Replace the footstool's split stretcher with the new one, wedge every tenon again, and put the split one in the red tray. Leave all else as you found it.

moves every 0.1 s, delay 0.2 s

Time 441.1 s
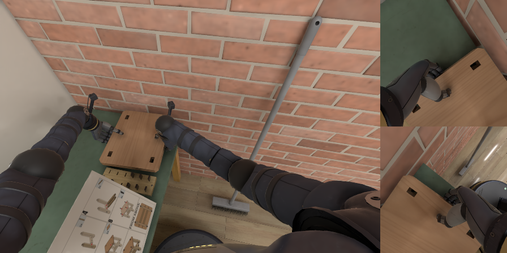C554 R468672364434569528573568504037t515527624i521582625m504574625r488574621l473588610e540614296 L417672372571570506569432473037t515476624i520419626m504429625r488429622l472424609e419588291 E486554

Rt499497500i500503500m500503500r500504500l500503499 Lt500503500i500497500m500496500r500496500l500497500
Rt499496500i500504500m500505500r500505500l500504499 Lt500504500i500496500m500495500r500495500l500495500
Rt499486500i500507500m500507500r500507500l500506498 L501503499t500512500i500492500m500490500r500489500l500492500
Rt499484500i500503500l500503499 Lt499512500i501496500l501494500
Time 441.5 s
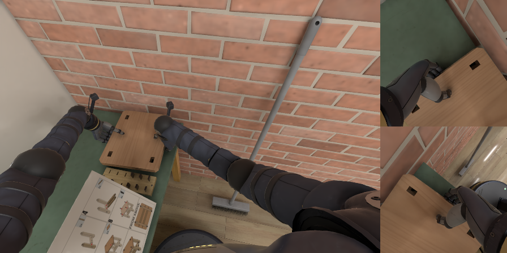C554 R468672363434570527574568504042t516524624i521585625m504577625r488576621l472590609e539614296 L417673372571570506569433473043t516480624i520417625m504427625r488427622l472422609e420588291 E486554

R500501500500500500500t499485500i500499500r500504501l500501500 Lt499511500i501500500
Rt500496500i500494500l500497501 Lt500503500i501504500
Ri500494500l500496502 Lt500498500i500505500r499499500
Rt500503500l500495501
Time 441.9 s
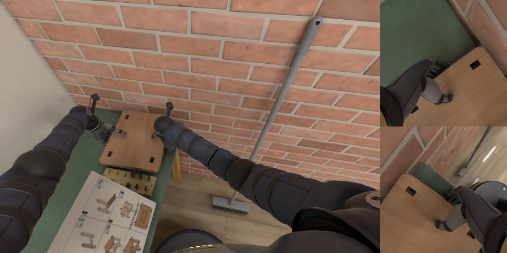C554 R468673363435571527574567504063t515509624i521590625m504583625r488583621l472594607e539613296 L417674372570571506570434474063t515492624i521411626m504417626r488417622l472414609e420589290 E486554

hold
hold
Rl499501499 Lr500499499
Rl499500499
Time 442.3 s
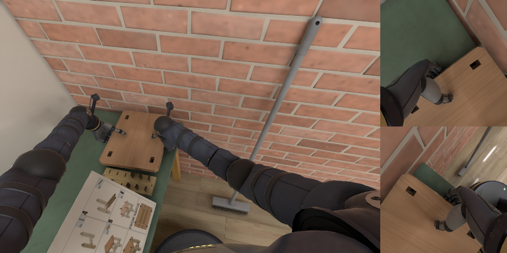C554 R468673363435571527574567504059t515509624i521584625m504583625r488584622l473586610e539613296 L417674372570571506570434474059t515490624i521416626m504417626r487416622l473414609e420589290 E486554

Rl499502499
R501500500 L501500500
hold
Lr500500501
hold
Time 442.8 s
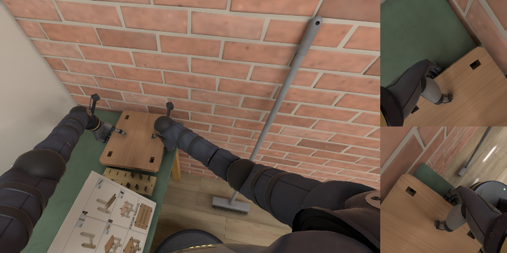C554 R468673363435571527574567504059t515510624i521584625m504583625r488584622l473583611e539614296 L418674372570571506570434474059t515490624i521416626m504417626r487416621l473414609e420589290 E486554

hold
R505499500502500498500 L496498501502500500500
R509497499504500497500 L492496501504500500500
R509493499504500498500 L490494500505499500500
R506488499502500499500 L492490500
R504482499 L494485500
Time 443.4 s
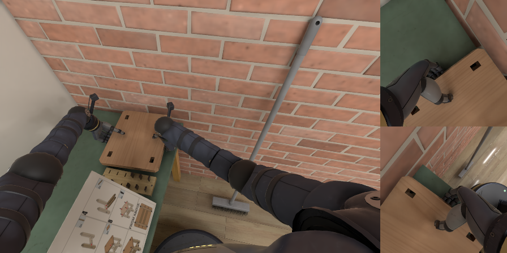C554 R470673363436571529576565506059t515510624i521584625m504583625r488584622l473583611e541614295 L416673372570571508570435472059t515490624i521416626m504417626r487416622l473414609e417591288 E486554

R503477500 L497480501
R502472501 L498476500
R502469500501499500500e508497506 L499471500501501500500
R509470499504493502500 L500468497503502500500
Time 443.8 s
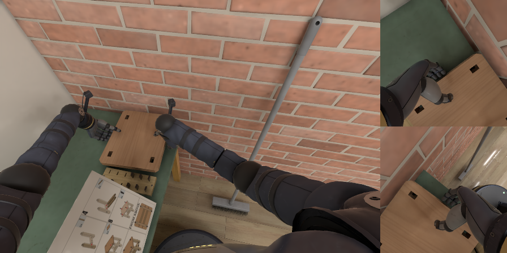C554 R472666363437571530576564507059t515510624i521584625m504583625r488584622l473583611e544615295 L413667372570571511570435471059t515490624i521416626m504417626r487416622l473414609e411593283 E486554

R517472499508488503500 L502466494505503500500
R521473499510485503500 L505460491507504501500
R519473499511485502500 L508454489509505502500e472499473
R516472499511485502500 L508451487511506503500e472496473
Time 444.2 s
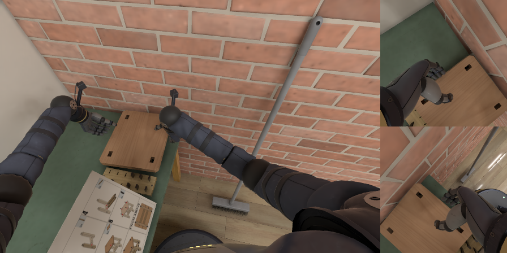C554 R476653363433568529574565517059t515510624i521584625m504583625r488584622l473583611e552615297 L413654371569571512570437467059t515490624i521416626m504417626r487416622l473414609e403594276 E486554

R514472498511485501500 L508450486512506503500
R513472498511485501500 L508448487512506503500
R513472498511485501500e532491503 L509448487512506503500
R513472499512485501500 L509447487512506503500
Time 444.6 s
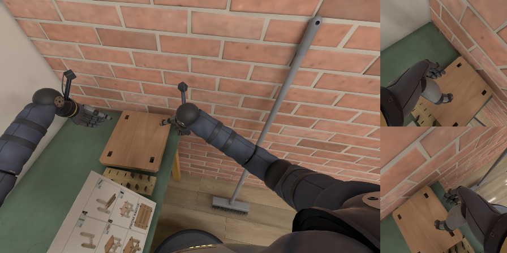C554 R483640362426562523566562543059t515510624i521584625m504583625r488584622l473583611e567614296 L416633366567572518570447452059t515490624i521416626m504417626r487416622l473414609e391593265 E486554

R512472500512486501500 L508448487512506504500
R511472499512486502500 L508450487512506504500
R511472499512486502500 L508452488511505503500
R512472500512486502500 L507458489510505503500e489488492
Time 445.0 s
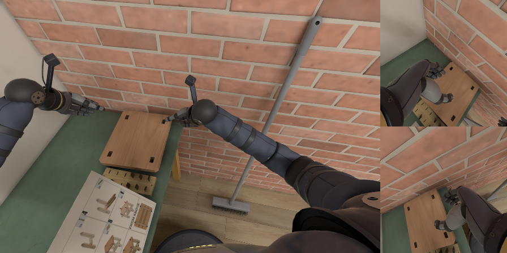C554 R488628361420558517553553566059t515510624i521584625m504583625r488584622l473583611e579611297 L419611361564572526568461438059t515490624i521416626m504417626r487416622l473414609e384589258 E486554

R512472502511485502500 L506464491508504503500e490488494
R512472502511485503500 L505470493507504502500
R512472501512486503500e529479500 L503477495505503501500
R512473501512486502500 L501487497503502500500
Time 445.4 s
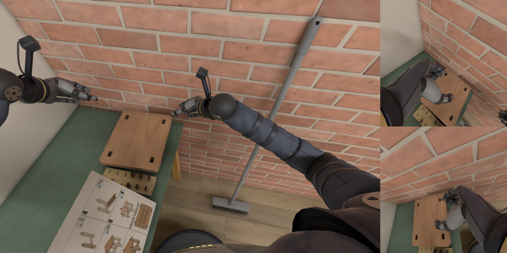C554 R492616361416554509535541584059t515510624i521584625m504583625r488584622l473583611e591605298 L422593356562571532566475429059t515490624i521416626m504417626r487416622l473414609e379584254 E486554

R512473500512486502500
R513472500512486502500
R513473500511486502500 L501501500500500500500
R511474500511487501500
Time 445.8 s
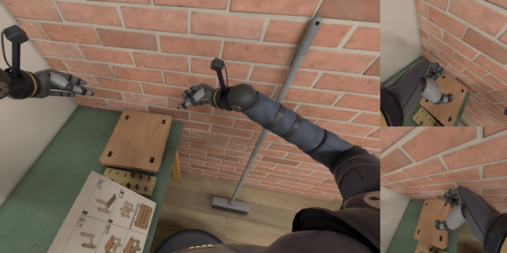C554 R497604361413550500515526595059t515510624i521584625m504583625r488584622l473583611e603596297 L423586355563570534564479426059t515490624i521416626m504417626r487416622l473414609e378583253 E486554

R510478499510489501500
R506487499506494501500
hold
L499500500
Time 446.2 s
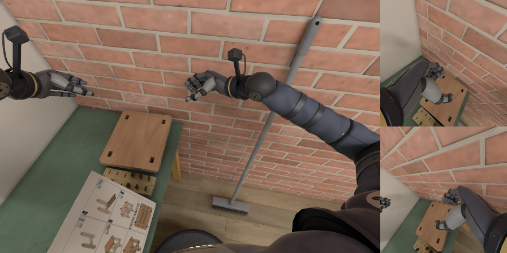C554 R502594360413549492496510599059t515510624i521584625m504583625r488584622l473583611e611587297 L423587355563570534564479426059t515490624i521416626m504417626r487416622l473414609e378583253 E486554

hold
hold
hold
B499500504
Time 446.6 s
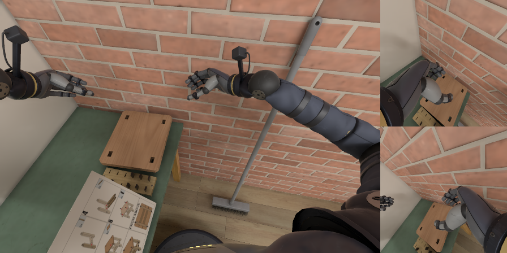C554 R503593360413549491495508600059t515510624i521584625m504583625r488584622l473583611e612586297 L423587355563570534564479426059t515490624i521416626m504417626r487416622l473414609e378583253 E486554

B496500515
B493500530
R498499498 L498499498 B489500546
L498499497 B486499558
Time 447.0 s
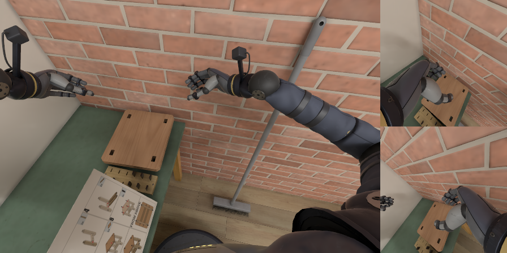C554 R503593360413549491495508600059t515510624i521584625m504583625r488584622l473583611e612586295 L423587355563570534564479426059t515490624i521416626m504417626r487416622l473414609e378583254 E486554

R498499498500499500500 L498499497 B483499567
B482499571
R500499499 B482499571
B484499568
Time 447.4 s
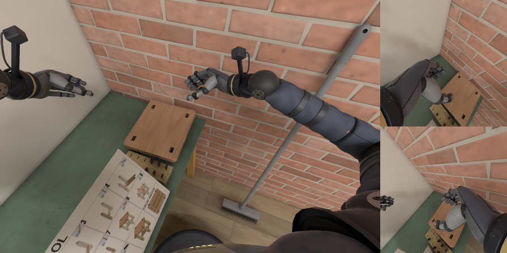C554 R502593360413549491494509599059t515510624i521584625m504583625r488584622l473583611e614586295 L423587354563570534564479426059t515490624i521416626m504417626r487416622l473414609e379583257 E486554

B486499560
R501501501 B488499548
B491500534
L502500501 B495500519
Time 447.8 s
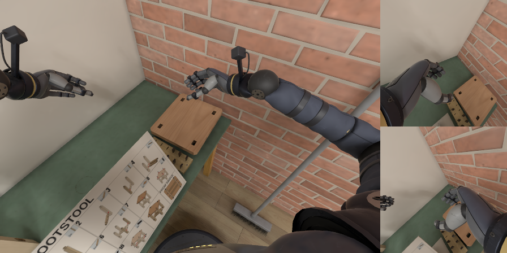C554 R502592360413549491494508599059t515510624i521584625m504583625r488584622l473583611e613586296 L423587354563570534564479426059t515490624i521416626m504417626r487416622l473414609e378583256 E486554

R503500501 B498500508
L502500503 B500500507
L501500502 B502500515
B502500526
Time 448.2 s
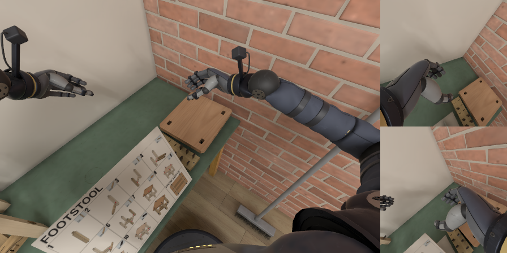C554 R503592360413549491494508599059t515510624i521584625m504583625r488584622l473583611e612586297 L423587355563570534564479426059t515490624i521416626m504417626r487416622l473414609e378583253 E486554

B503500536
R498500499 L497500498 B503500544
B504500551
R499500500 B504500558
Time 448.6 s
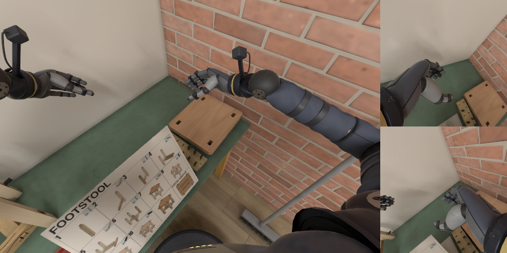C554 R503592360413549491494508599059t515510624i521584625m504583625r488584622l473583611e613586295 L423587355563570534564479426059t515490624i521416626m504417626r487416622l473414609e378583255 E486554

B505500564
B505500570
L499500499 B505500574
B505500578
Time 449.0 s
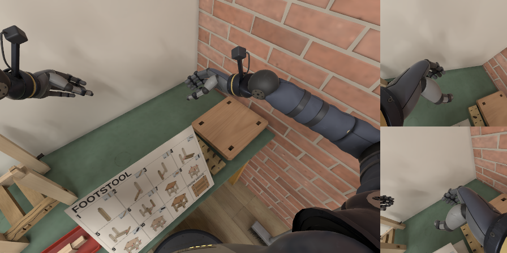C554 R502592360413549491494509599059t515510624i521584625m504583625r488584622l473583611e614586294 L423587355563570534564479426059t515490624i521416626m504417626r487416622l473414609e378583256 E486554

R499500499 B506500581
B506500583
B506500584
B506500584
